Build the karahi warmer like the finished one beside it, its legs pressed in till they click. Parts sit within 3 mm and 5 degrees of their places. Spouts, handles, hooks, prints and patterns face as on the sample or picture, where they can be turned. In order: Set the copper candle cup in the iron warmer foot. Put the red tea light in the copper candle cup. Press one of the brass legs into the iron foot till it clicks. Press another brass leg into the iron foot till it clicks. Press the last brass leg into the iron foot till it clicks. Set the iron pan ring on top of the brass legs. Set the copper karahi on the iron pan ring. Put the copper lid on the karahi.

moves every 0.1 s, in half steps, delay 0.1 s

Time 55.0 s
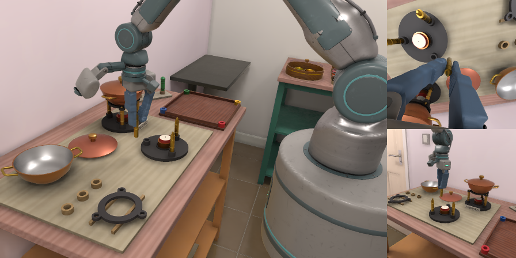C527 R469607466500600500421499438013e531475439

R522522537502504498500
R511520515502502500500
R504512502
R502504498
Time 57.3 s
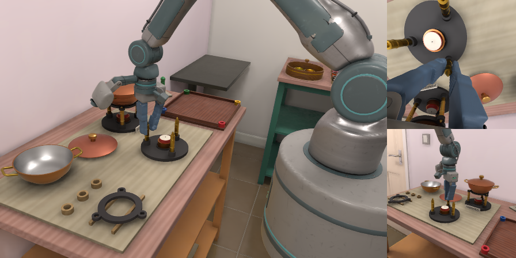C527 R473619473500600500420500440013e527482444

R502514498
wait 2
R502504498
R504496500
R504492500
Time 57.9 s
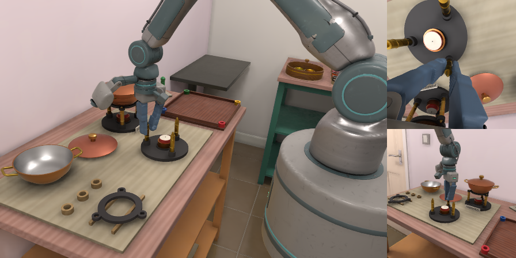C527 R473619473500600500420500440013e527482444

R502490500
hold
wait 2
R502490500500500500517
hold
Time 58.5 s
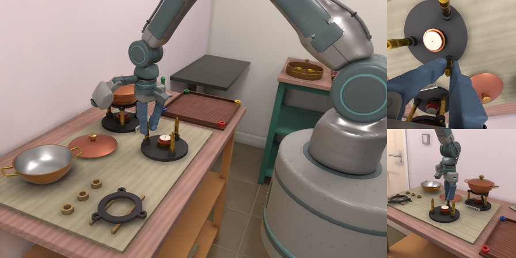C527 R473619473500600500420500440013e527482444

hold
hold
R504494500
R502486498
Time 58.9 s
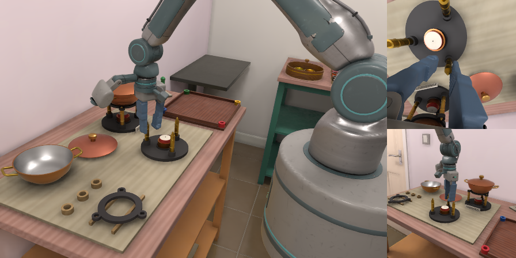C527 R473618473500600500420500440030e527481444

R502470498
R500454498
R498450494500502500500
R497456488500504500500
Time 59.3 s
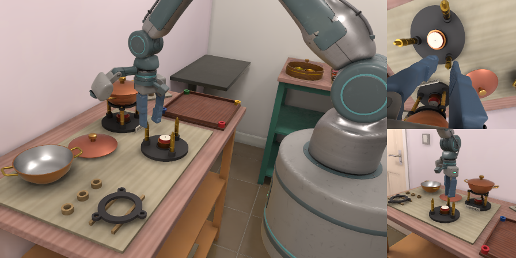C527 R472611473500600500420500440030e530478442

R495468472500510500500
R488478451500516500500
R483488429500522500500
R480494413500528500500
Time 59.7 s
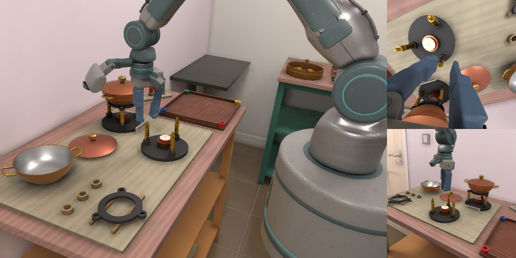C527 R470605463500600500413500450030e531473435

R480500405500532500500
R480504405498534500500
R480508407498536502500
R482510411500536502500
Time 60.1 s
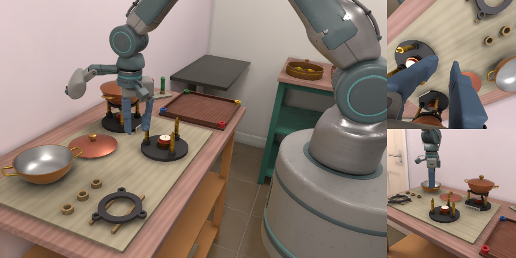C527 R465606443500600500404500474030e528473425

R482512413500536500500
R482512413498534500500
R480516413498534502500
R482518411500536502500
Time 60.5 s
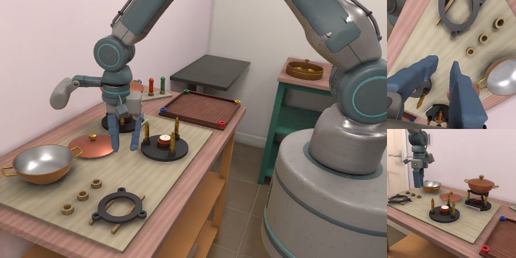C527 R460610424500600500400500500030e524475416

R482524411500534500500
R482532411498532500500
R485538425498530502500
R491542445498524502500
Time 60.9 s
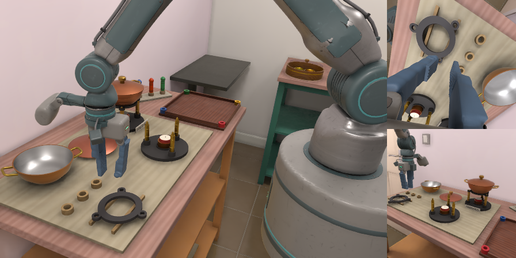C527 R456616407500600501402500522030e520479408

R495538468498514502500
R499526488500506500500
R502514498500502500500
hold
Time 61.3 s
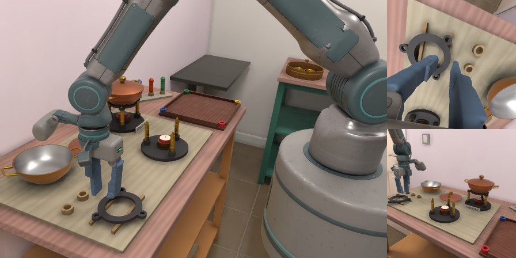C527 R455623401500600501405500531030e515485403

R504500502
hold
hold
R502498500
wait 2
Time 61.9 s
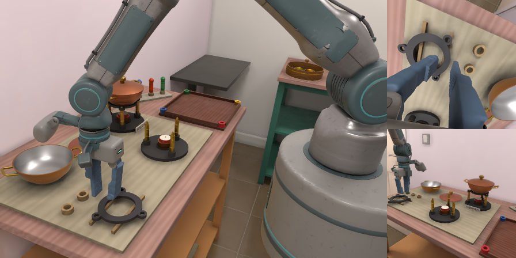C527 R455624401500600500405500531030e515485403

hold
hold
hold
R504496502
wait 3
R504504500
R504512500
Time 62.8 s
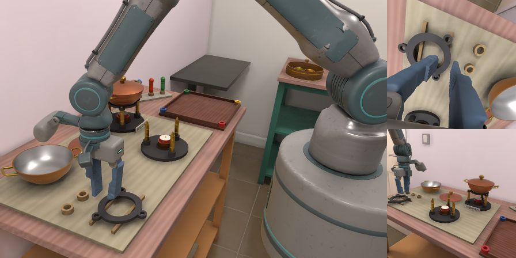C527 R455624401500600500405500531030e515485404

R506524500
R506532500498502502500
R506528500
R504516500500500500500
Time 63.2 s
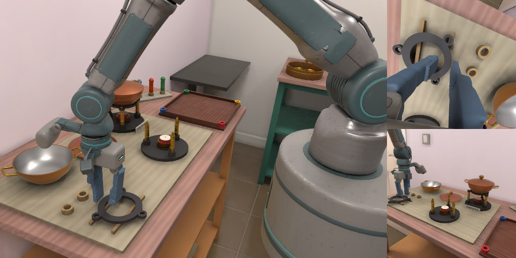C527 R456630401500600500405500532030e512489404

R502504500
hold
R504498500
hold
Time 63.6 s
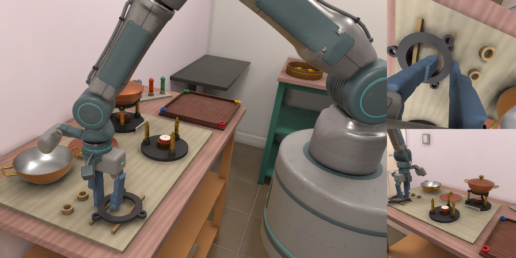C527 R456632401500600500405500531030e511490404

R502498500500500500470
hold
hold
hold
R504494500
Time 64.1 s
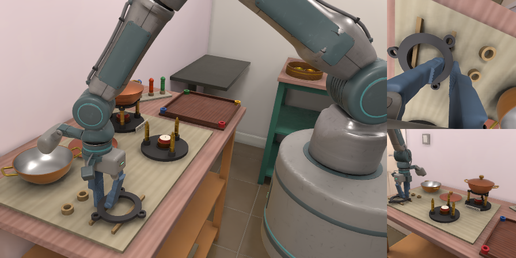C527 R456632401500600500405500531017e511490404

R504486500
R504474502500496502500
R507454512500486500500
R511440525500476498500
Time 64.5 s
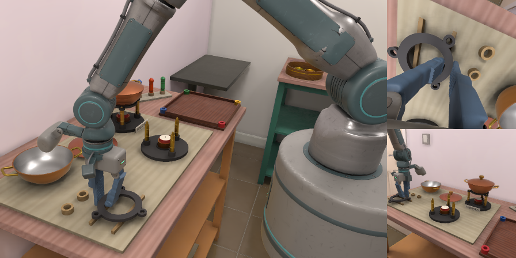C527 R456629401499600500404499529017e514486404

R518438539498470498500
R526446549498466498500
R527456557500464500500
R527462559502462500500
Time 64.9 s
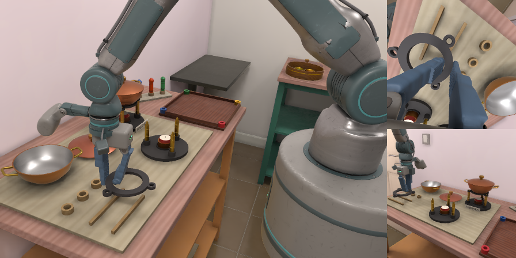C527 R460618409500600499400500509017e519479408

R527466557500462498500
R527470557500464498500
R529474557500464498500
R527474557500464500500
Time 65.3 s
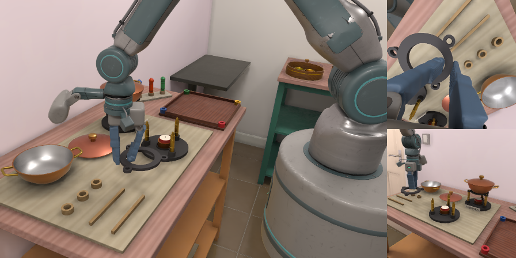C527 R465612421500600499402499481017e525474415

R529476557502464500500
R529478559502462498500
R529480559500462498500
R529480561500464498500
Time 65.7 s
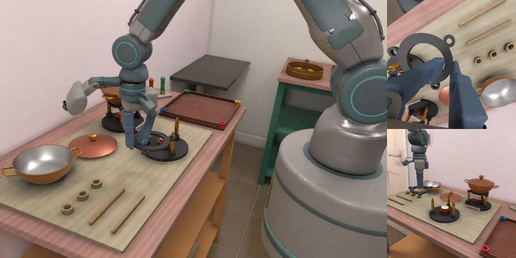C527 R471607435500600499413499451017e531469423

R529482563502464498500
R531484566502464498500
R533486568502464500500
R533490568500464500500
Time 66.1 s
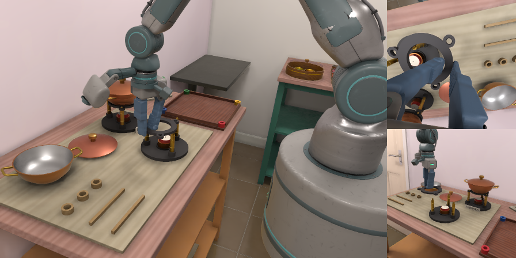C527 R476605447500600499427499431017e535468428

R529500559500470498500
R522510545502478498500
R513514525502486500500
R506512508
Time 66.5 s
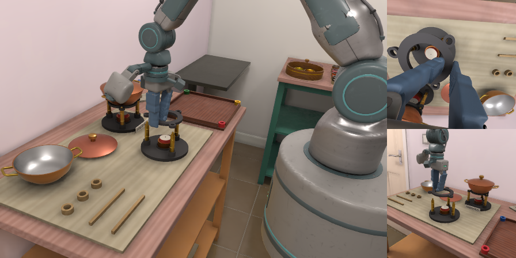C527 R482605460500600499445499417017e537468434

R502508500502498498500
hold
hold
hold
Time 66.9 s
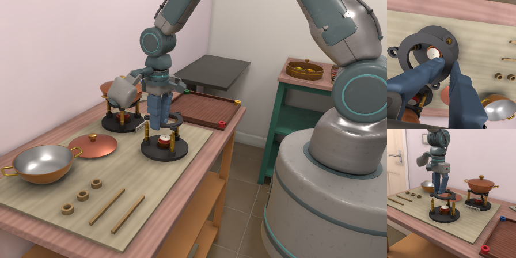C527 R482608461500600499447499415017e536469436

hold
R502502502
R502508504502502500500
R502514504
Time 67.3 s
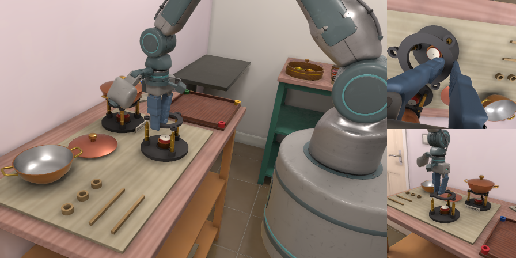C527 R482609461500600499447499415017e536470436

R502518502
R502518500
R502512500
R502504500
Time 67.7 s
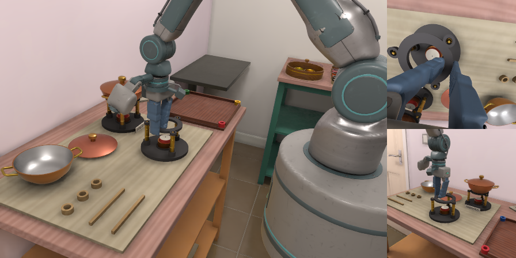C527 R482613462500600500447500415017e534472437

hold
hold
R502498500500500500510
hold
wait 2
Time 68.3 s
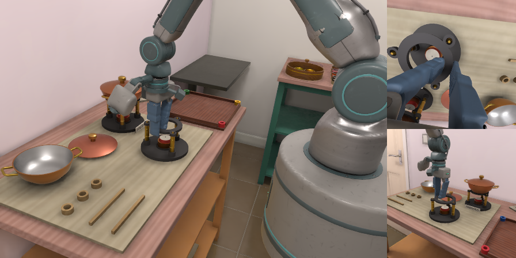C527 R482614462500600500447500415024e533473437

hold
hold
R502494498
R502484496
R496472494498498502500
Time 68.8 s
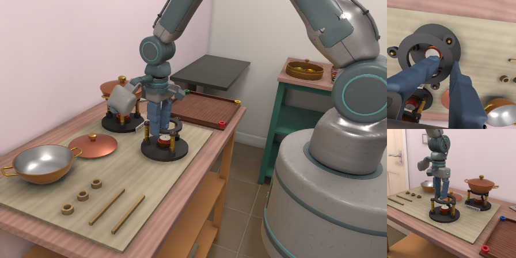C527 R482613462500600500447500415027e533473437

R486464493496498504500
R468466491494496506500
R443472487488492507500
R419482484482488509500
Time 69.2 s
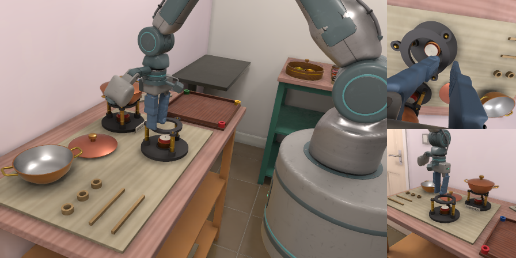C527 R479607460498600497448496415027e535470436

R401490483477486511500
R393494481475486513500
R389498481473484515500
R391502481471484515500
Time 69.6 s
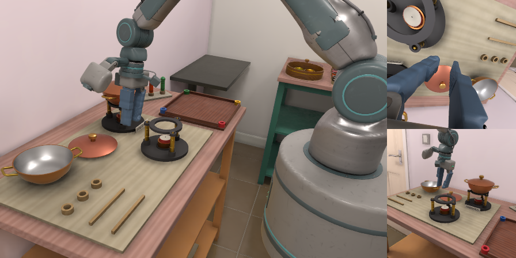C527 R455605456491597479459477412027e525482440

R391506479469484515500
R393510477471484513500
R395514477471486513500
R409518474475488511500
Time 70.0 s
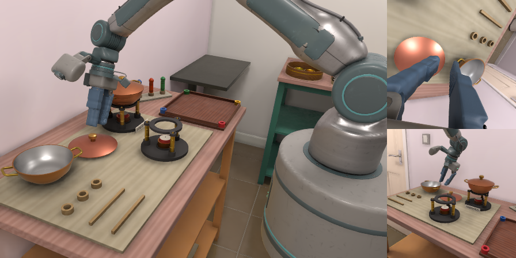C527 R434606453487591460471458414027e516497444

R429526473480490507500
R455526474486494505500
R481522481
R496510490498500504500
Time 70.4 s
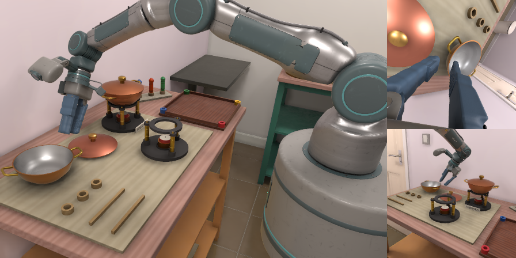C527 R417612447487583445480444420027e506522447

R502504494
R502502498
hold
hold
